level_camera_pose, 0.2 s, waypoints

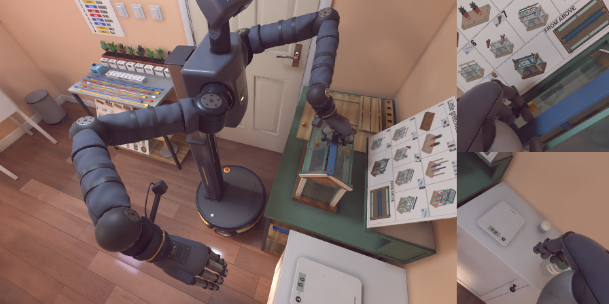R -113 555 111, 0 100 0, 96 0 -26, 96, tips 15 -12 123, 21 106 124, 4 106 125, -13 107 122, -28 104 102. L 352 664 532, 1 100 -1, -93 1 37, 11, tips 17 -29 107, 18 -65 108, 6 -45 62, -10 -43 56, -22 -42 51. Base. Camera 913, -6 79 61, 100 8 0
R472639278500600500596500474096t500500500i500500500m500500500r500500500l500500500 L588666383501600499407501537011t500500500i500500500m500500500r500500500l500500500 B500500500

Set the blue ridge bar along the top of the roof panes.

L588666383501600499407501537018t499506501i499495500m500500502r500501501l501500500
